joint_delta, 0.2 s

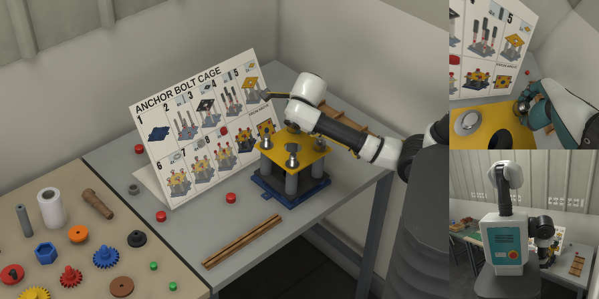R joints 16 0 93 -35 -93 63, 467 -330 144, 0 -1 -100, 36 -93 1, 23, tips 6 27 124, 25 66 126, 6 65 125, -10 41 60, -21 40 54. Torso joints 456. Base. Camera 164 989 1237, 27 -70 -66, -94 -34 -2

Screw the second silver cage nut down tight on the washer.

R503499496500499500497t502501500i500499500m499500500r500500501l500500500 B500500500
